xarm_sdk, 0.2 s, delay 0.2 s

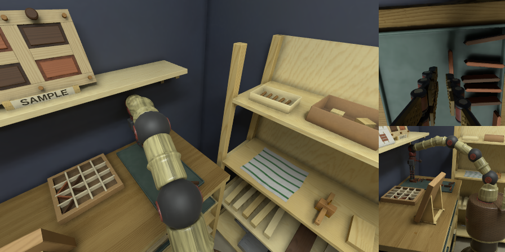R 647 -446 74, -1 1 -100, -38 -93 -1, 13. Base. Camera 20 108 771, 38 -71 -59, -88 -48 0
arm.set_servo_cartesian([647.1, -446.3, 73.8, -179.4, 0.6, -22.0])
arm.set_gripper_position(85)
base.move(0.0, 0.0, 0.0)

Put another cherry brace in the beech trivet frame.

arm.set_servo_cartesian([648.3, -465.9, 60.1, -180.0, 0.5, -20.4])
base.move(0.1, -0.1, 0.0)
